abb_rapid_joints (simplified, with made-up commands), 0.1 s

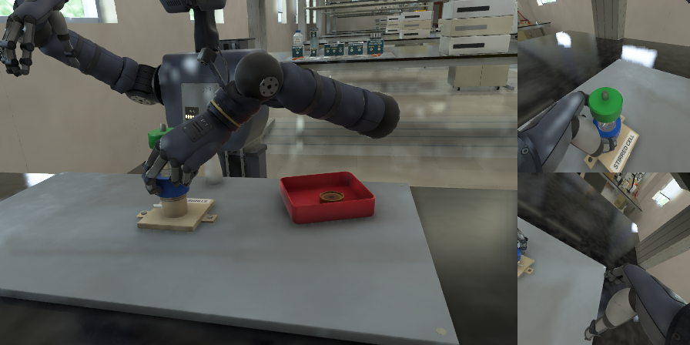R joints 126 27 -83 92 -91 96 -115, 517 -71 261, 0 0 -100, 100 0 0, 96, tips 15 -12 123, 21 106 124, 4 106 125, -13 107 122, -28 104 102. L joints 77 57 -58 94 104 -68 21, 561 206 76, -22 -48 -85, -92 40 1, 49, tips 15 -15 125, 24 -79 125, 6 -79 125, -10 -40 59, -21 -40 54. Torso joints 662. Camera 1058 588 301, -86 -38 -35, -39 92 -6
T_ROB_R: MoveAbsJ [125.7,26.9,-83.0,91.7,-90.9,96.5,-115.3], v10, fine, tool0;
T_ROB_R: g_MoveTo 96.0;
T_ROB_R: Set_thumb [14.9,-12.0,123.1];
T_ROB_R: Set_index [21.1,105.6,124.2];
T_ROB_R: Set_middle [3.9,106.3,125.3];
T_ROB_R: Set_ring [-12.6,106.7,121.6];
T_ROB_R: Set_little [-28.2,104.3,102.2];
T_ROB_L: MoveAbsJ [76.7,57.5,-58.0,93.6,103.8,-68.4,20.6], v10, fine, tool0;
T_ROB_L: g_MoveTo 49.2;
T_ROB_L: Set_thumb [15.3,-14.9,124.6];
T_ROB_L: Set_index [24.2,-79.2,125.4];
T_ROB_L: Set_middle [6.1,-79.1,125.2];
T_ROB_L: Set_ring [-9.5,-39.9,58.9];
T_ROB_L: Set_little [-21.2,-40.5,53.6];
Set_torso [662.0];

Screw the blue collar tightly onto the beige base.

T_ROB_R: MoveAbsJ [125.8,27.0,-83.0,91.8,-90.9,96.5,-115.3], v10, fine, tool0;
T_ROB_L: MoveAbsJ [79.1,48.0,-57.8,76.8,115.1,-83.3,-6.0], v800, fine, tool0;
T_ROB_L: g_MoveTo 34.7;
T_ROB_L: Set_thumb [14.3,-23.2,123.6];
T_ROB_L: Set_index [23.3,-74.7,124.9];
T_ROB_L: Set_middle [6.1,-74.5,124.3];
T_ROB_L: Set_ring [-9.6,-40.4,57.6];
T_ROB_L: Set_little [-21.2,-41.5,51.9];
